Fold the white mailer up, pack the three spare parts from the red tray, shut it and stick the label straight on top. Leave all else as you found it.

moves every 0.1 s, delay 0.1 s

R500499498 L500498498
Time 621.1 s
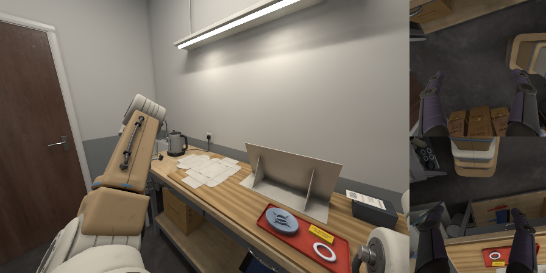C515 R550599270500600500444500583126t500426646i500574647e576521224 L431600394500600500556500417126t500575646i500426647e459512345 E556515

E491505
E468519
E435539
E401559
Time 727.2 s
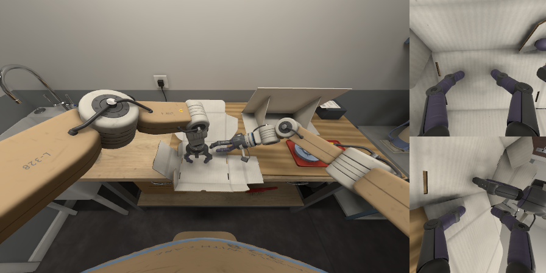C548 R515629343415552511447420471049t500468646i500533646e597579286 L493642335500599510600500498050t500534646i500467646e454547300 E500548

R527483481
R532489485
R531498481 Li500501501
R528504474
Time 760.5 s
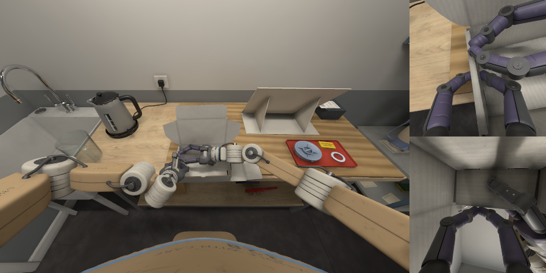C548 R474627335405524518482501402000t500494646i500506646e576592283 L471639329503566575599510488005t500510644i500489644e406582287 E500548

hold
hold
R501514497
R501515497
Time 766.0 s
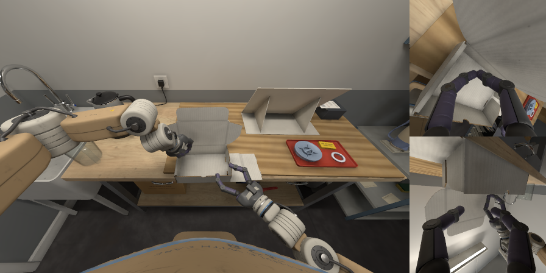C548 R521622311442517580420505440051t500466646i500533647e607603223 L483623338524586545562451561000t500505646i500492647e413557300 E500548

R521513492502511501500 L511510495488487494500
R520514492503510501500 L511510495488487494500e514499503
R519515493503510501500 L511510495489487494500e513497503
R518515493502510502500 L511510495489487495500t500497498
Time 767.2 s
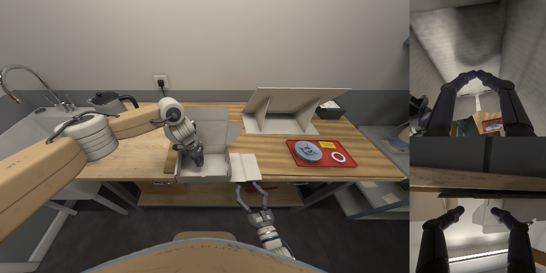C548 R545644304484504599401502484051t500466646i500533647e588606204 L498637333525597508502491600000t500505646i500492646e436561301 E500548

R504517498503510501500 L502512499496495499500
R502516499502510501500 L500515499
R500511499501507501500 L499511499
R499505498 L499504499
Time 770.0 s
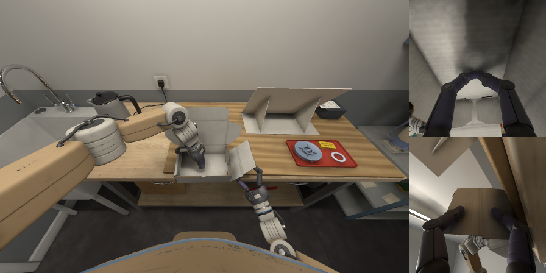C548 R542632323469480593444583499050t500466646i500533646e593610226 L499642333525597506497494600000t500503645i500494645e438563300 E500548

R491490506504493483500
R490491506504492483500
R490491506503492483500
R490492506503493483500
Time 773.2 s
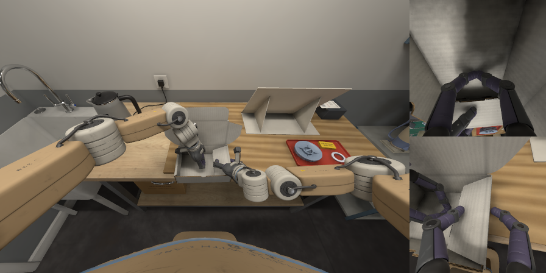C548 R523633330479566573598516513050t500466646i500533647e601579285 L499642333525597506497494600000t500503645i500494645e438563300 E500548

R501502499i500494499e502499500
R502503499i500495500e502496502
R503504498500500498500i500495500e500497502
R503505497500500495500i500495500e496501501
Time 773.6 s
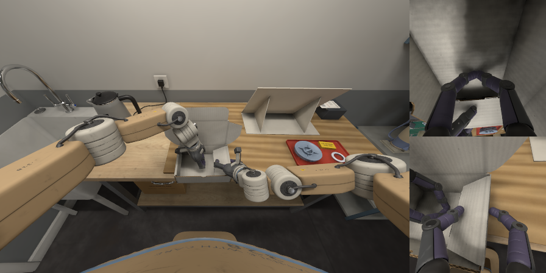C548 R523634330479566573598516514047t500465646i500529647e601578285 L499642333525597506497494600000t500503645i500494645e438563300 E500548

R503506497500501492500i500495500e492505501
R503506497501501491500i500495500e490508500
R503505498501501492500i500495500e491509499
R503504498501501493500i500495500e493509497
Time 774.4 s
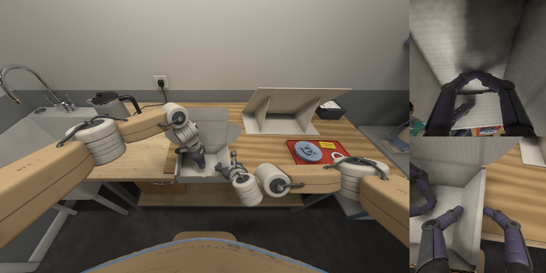C548 R527637329495567574599496510036t500464646i500517647e595583285 L499642333526596506497494600000t500503645i500494645e438563300 E500548

R502500499501500495500i500495500
R501499500500500496500i500495500
R500499500500500498500t500501500i500495500
Rt500501500i500495500
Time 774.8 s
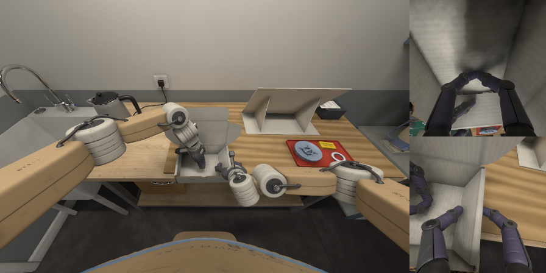C548 R527638329498567574599491510031t500464646i500511647e593585284 L499642333526596506497494600000t500503645i500494645e438563300 E500548

Rt500506499i500493497
Rt500518496i500478488
Rt500529491i500466477
Rt500521494i500472483
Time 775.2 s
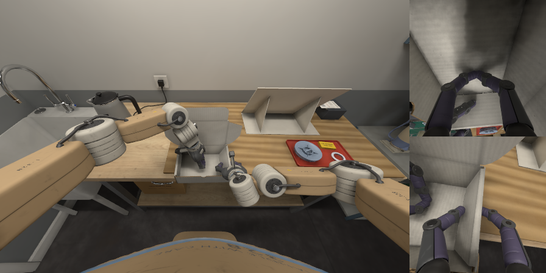C548 R527638330499567575599491510020t500471645i500507645e593584284 L499642333525597506497494600000t500503645i500494645e438563300 E500548

Ri500472482
Rt500518494i500468479
Rt500521492i500465475
R497496498
R497494498t500524491i500463474
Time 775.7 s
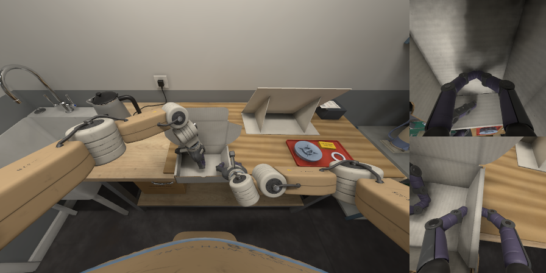C548 R528638330499567575599491510017t500474645i500507645e593584284 L499642333525597506497494600000t500503645i500493645e438563300 E500548

hold
hold
hold
Rt500516493i500465475
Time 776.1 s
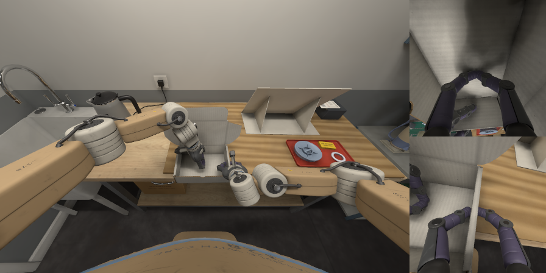C548 R528637329499567574599490510003t500482643i500502643e593585284 L499642333525597506497495600000t500503644i500493645e438563300 E500548

hold
R495496498
Rt500517493i500465474
R494497498
R494499498 L499504498
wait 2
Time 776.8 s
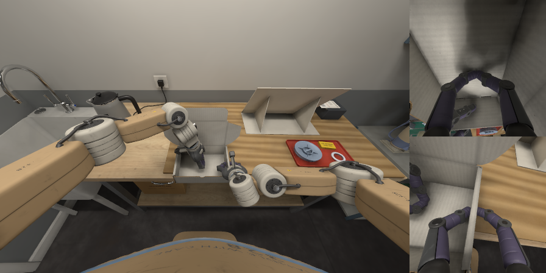C548 R528638329499567575599490510003t500481643i500501644e593585284 L498642333525597506497495600000t500503645i500493645e438563300 E500548

L499494498
R496497499 L500486498500500499500
L503483499500499494500i500537474
L508484498501499488500
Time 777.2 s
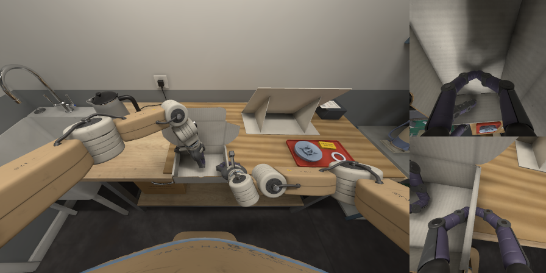C548 R527637329499567574599491510003t500480644i500499644e593585284 L499639333527596506497495600000t500503645i500493646e437562300 E500548

Rt500515494i500474482 L510487498502499484500
Rt500509497i500481488 L511488499502499482500
Rt500508498i500482490 L511489500501498481500
Rt500505499i500486493 L512489500501498481500
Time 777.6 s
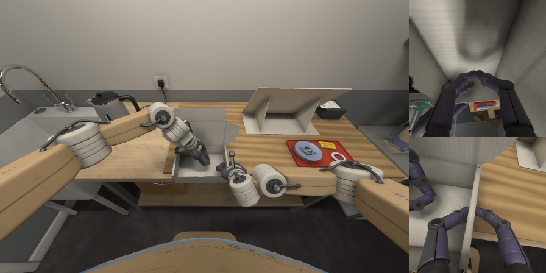C548 R527637329498567575599491510004t500479644i500499644e593585284 L505634333548587508494494600000t500503645i500493646e427566299 E500548

L512489500501499481500t500480488i500531481
Rt500509498i500485492 L512489500501499481500t500487492i500522488
L512490499501499481500t500493496i500513494
Rt500511497i500484492 L513490499501498481500t500500499i500503499
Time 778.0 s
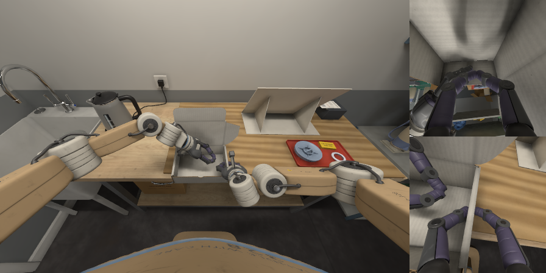C548 R527637329498567575599491510005t500478645i500499645e593585284 L511629333572569511490495599000t500504645i500493646e417576293 E500548

L513490500501498482500t500500499i500501499
L513490500501499482500t500500499
L512490500501500481500
L513490500501499481500
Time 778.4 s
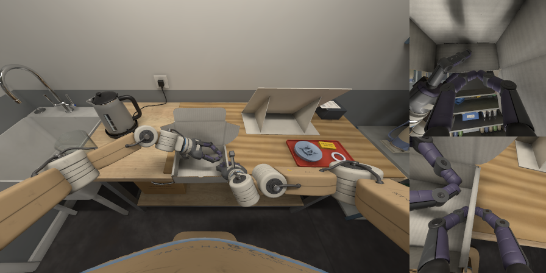C548 R527637329498567575599491510004t500478645i500499646e593585284 L517624334587547513487497599000t500506645i500492646e415583288 E500548

L513491499500499482500
L512494499500499485500t500498499
L510501499501500491500t500501501i500499502
L508507499
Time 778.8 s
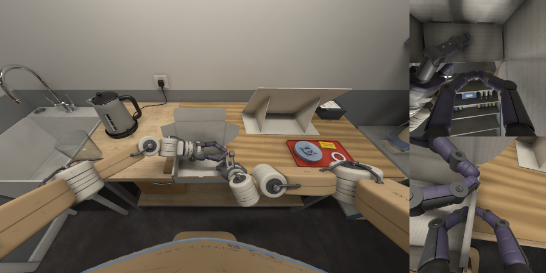C548 R527637329499567575599491510004t500478645i500499646e593585284 L523622334595528513486500599000t500506645i500492646e419588284 E500548

L505506499500500499500i500501501
Lt500498498i500506497
Lt500486492i500522487
Lt500477485i500533476
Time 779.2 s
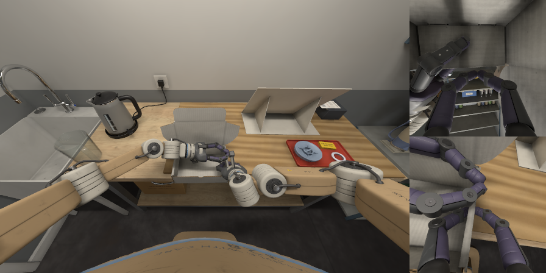C548 R527637329498567575599491510004t500478645i500499646e593585284 L524624334595527513486500599000t500507645i500493646e421589284 E500548

Lt500483490i500525484
Lt500491495i500516491
Rt500509497i500487492 L498499498t500498498i500506497
R500500499t500507498i500489494e497502500 L495501498t500503500i500499500
R500502499t500506498i500491495e496501501 L494503498i500499500
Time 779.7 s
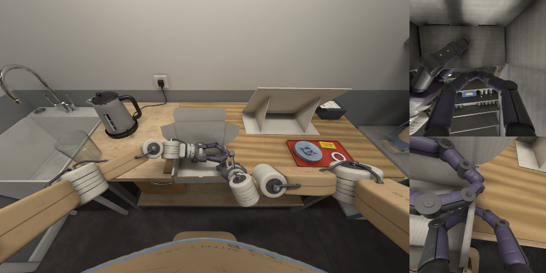C548 R527637329498567575599491510004t500478645i500499646e593585284 L524624334595527513486500599000t500507644i500494645e420589284 E500548

R499502498t500505499i500492496e496500502 L495504499
R499502498e497499502 L497505499t500498499i500503498
R500503499i500490495e498499502 L499505499t500492497i500511495
R500503499t500506498i500488494 L500505499t500490496i500514493
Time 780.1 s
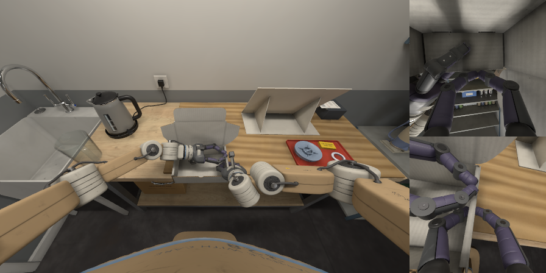C548 R527638329498566575599491510005t500478645i500499646e592585285 L522627334595527513486500599000t500508644i500494644e420589284 E500548

R500503499t500507498i500487493 L499507499
Rt500508497i500486492 L498509499i500513494
Rt500509497i500485492 L498511499t500492497
L498512499
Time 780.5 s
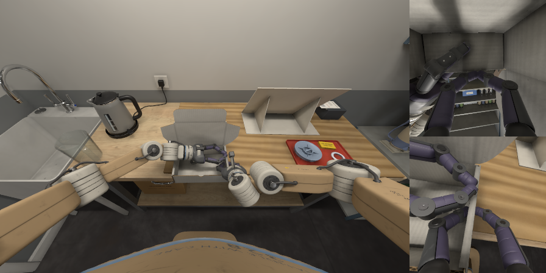C548 R527638330499566575599491510005t500478645i500499645e592584286 L522627335596525513486499599000t500506643i500494644e421590284 E500548

Lt500492497
Ri500486492 L499512499t500492497
Li500514494
Lt500493497i500514494
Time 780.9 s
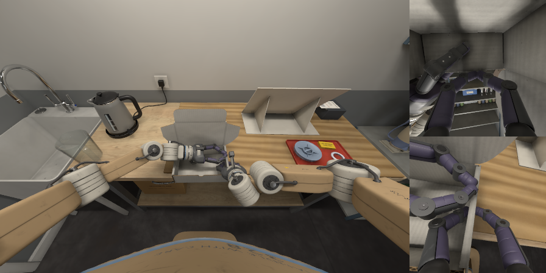C548 R527638330499566575599491510004t500478645i500499645e592584286 L522627336596524513486499599000t500505644i500493645e421590285 E500548

Lt500492497i500515494
hold
hold
Ri500487493 L499514498
L499515498
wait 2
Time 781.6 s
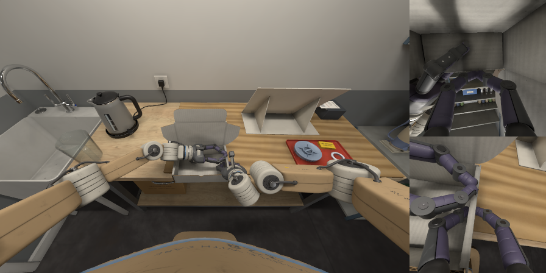C548 R527638330499566575599491510005t500478645i500499645e592584286 L522627336596524513487499599000t500504644i500493645e421590285 E500548

L499515498
L499515498498499504500
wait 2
Rt500511497i500483491 L499509498t500490496i500519492
Rt500518493i500474483 L498503498t500483491i500528484
Rt500521491i500471479 L498497498t500480489i500531481
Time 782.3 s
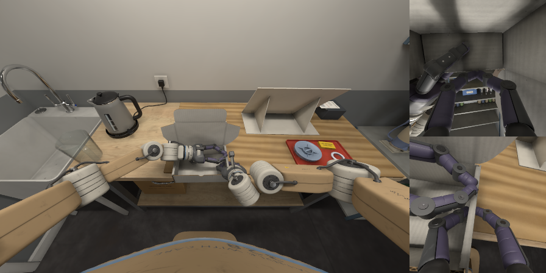C548 R527638330499566575599491510004t500478645i500499645e592584286 L522627336596525514486499599000t500505644i500493645e421590285 E500548

R500500498t500521491i500471479 L498489498
Ri500471480 L492473498
L486459498
R500499498 L482453498
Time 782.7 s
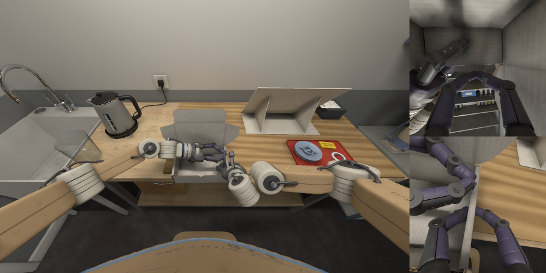C548 R527638329498567575599491510003t500479645i500498645e592585284 L520622334595527514486500599000t500504644i500494645e416589284 E500548

R500499499 L480455498500500501500
R500499504500501500500 L470471494501499505500
R499499509500502500500 L459490490503498510500
R499499511500503500500t500516494i500478486 L453499489503498513500t500484490i500527483
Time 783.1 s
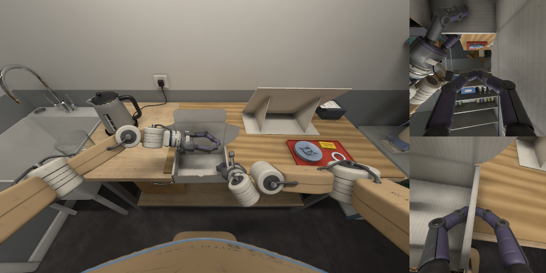C548 R527638331499567575599491509003t500479645i500498645e591585285 L508605333593533516484498599000t500504644i500494645e400582283 E500548

R500499511500503500500t500509497i500486493 L453500489503498514500t500490494i500518490
R500499512500503500500t500508498i500487494 L453500489503498514500t500497498i500509496
R500499513500503500500t500511497i500483491 L454501488503498514500t500502500i500501500
R501499512500503500500t500510497i500485491 L454501489502498514500
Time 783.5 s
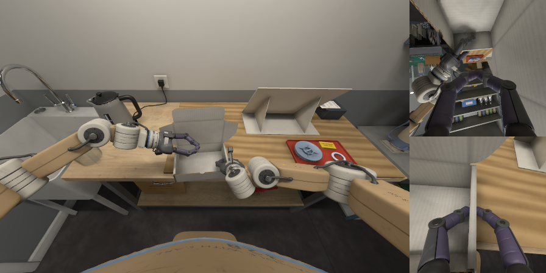C548 R527638335502567574599491505004t500478645i500499646e590586285 L490606329585548521481491598000t500505645i500494645e389576279 E500548

R501499512501504500500t500511496i500483490 L454500489502499514500t500501499i500500499
R500500513501504500500t500514495i500480487e488495507 L453500488502499515500i500501499
R500499513500503500500t500516494i500477485e488495508 L454500488502499515500t500496498i500506497
R501499512500503500500t500518493i500474482 L454501489502498515500t500487494i500518490
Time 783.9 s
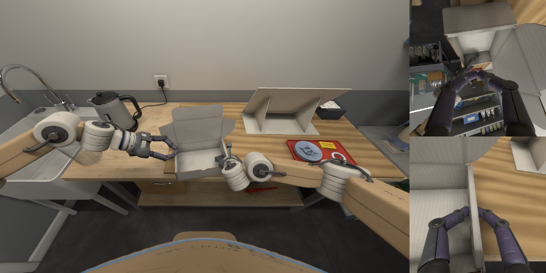C548 R527638341506567574600491500004t500479645i500499646e586585287 L467607324571565526481482597000t500508644i500493645e374564271 E500548

R502499512500504500500t500520492i500471479 L456501490502499514500t500480488i500528481
R501499511t500520492i500469478 L457500489501499514500t500486493i500520488
R501499510500503500500 L463500490501499513500t500494497i500511495
R501499507 L475500493501499509500t500501500i500501500
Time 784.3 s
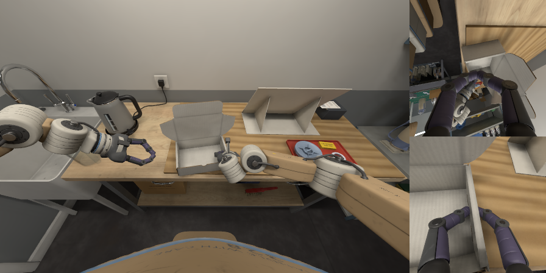C548 R527638346509567574599491496003t500479645i500499646e583584288 L447608320556578530483476595000t500506643i500495644e368557264 E500548

R501499503 L488499497500500504500t500503501i500498501
Lt500502500
L500499498500500501500
L501499498t500491496i500512494
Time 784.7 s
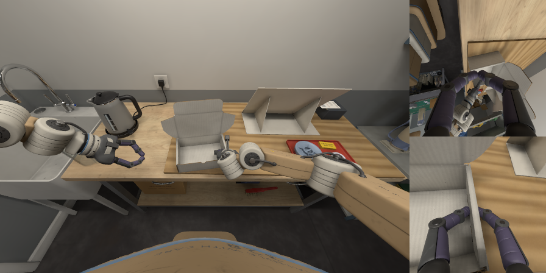C548 R527638348510567574599491495003t500479645i500499646e582584289 L442608319551580530484474595000t500509644i500493645e367555262 E500548

Lt500483491i500524485
Lt500480489i500528482
Lt500487494i500519489
L502499499t500495497i500510495
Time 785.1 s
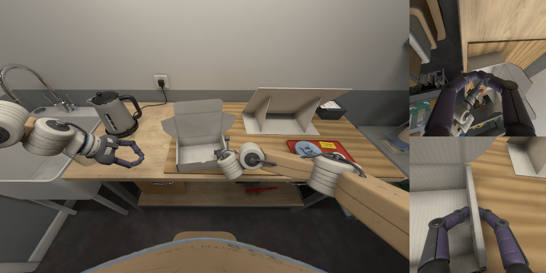C548 R527638348510567574599491495003t500479645i500499646e582584289 L442608319551581530484474595000t500505643i500495644e367555262 E500548

R502500499 Lt500502500i500501500
L502498499t500503501i500497501
Lt500502501
hold
Lt500492496i500512494
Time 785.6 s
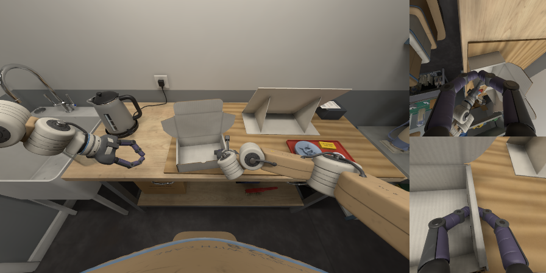C548 R527638348510567574599491495003t500479645i500499646e583583289 L442608319551581530484474595000t500509644i500492645e367556263 E500548

Lt500483491i500524486
Lt500481489i500528482
Lt500488494i500518490
Lt500495498i500509496
Lt500502501i500499501
Lt500503501i500497502
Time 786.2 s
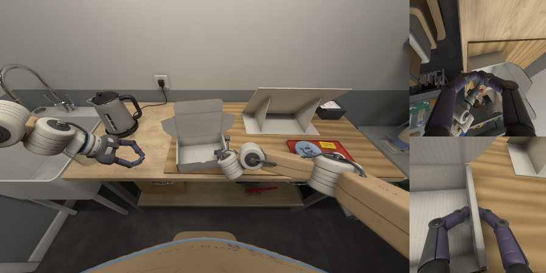C548 R527638348510567574599491495003t500479645i500499646e583583289 L442608319551581530484474595000t500507644i500494644e367556263 E500548

hold
Lt500498498i500504498
Ri500469477 Lt500488494i500518490
Lt500480489i500528481
Lt500484492i500522486
